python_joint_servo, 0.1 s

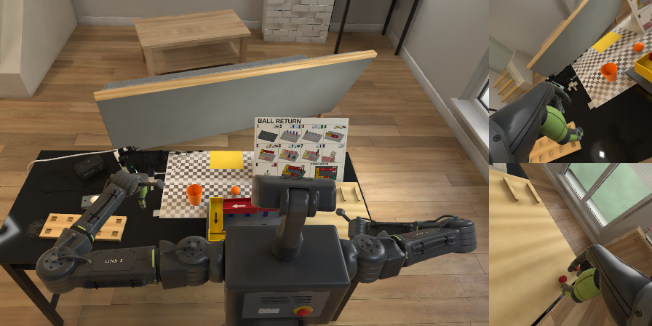R joints 79 77 -124 129 27 -84 133, 313 -398 40, -2 -1 -100, 49 -87 0, 15, tips 15 26 124, 15 68 125, 7 43 75, -10 40 66, -21 39 60. L joints 83 98 -82 121 74 -56 28, 400 423 232, 1 0 -100, -100 0 -1, 36, tips 15 -11 124, 15 -82 125, 6 -43 74, -10 -40 66, -21 -39 59. Torso joints 384. Base. Camera -424 151 1247, 70 -6 -71, -4 -100 5
right.servo_j([1.382, 1.339, -2.158, 2.260, 0.464, -1.464, 2.320])
right.gripper.move(0.015)
right.move_thumb(0.015, 0.026, 0.124)
right.move_index(0.015, 0.068, 0.125)
right.move_middle(0.007, 0.043, 0.075)
right.move_ring(-0.010, 0.040, 0.066)
right.move_little(-0.021, 0.039, 0.060)
left.servo_j([1.441, 1.706, -1.439, 2.110, 1.297, -0.970, 0.497])
left.gripper.move(0.036)
left.move_thumb(0.015, -0.011, 0.124)
left.move_index(0.015, -0.082, 0.125)
left.move_middle(0.006, -0.043, 0.074)
left.move_ring(-0.010, -0.040, 0.066)
left.move_little(-0.021, -0.039, 0.059)
torso.move(0.384)
base.move(0.000, 0.000, 0.000)

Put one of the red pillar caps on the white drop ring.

right.servo_j([1.348, 1.305, -2.162, 2.231, 0.446, -1.451, 2.355])
right.gripper.move(0.014)
right.move_thumb(0.015, 0.029, 0.124)
right.move_index(0.015, 0.065, 0.125)
right.move_middle(0.006, 0.043, 0.075)
right.move_little(-0.021, 0.039, 0.059)
left.gripper.move(0.037)
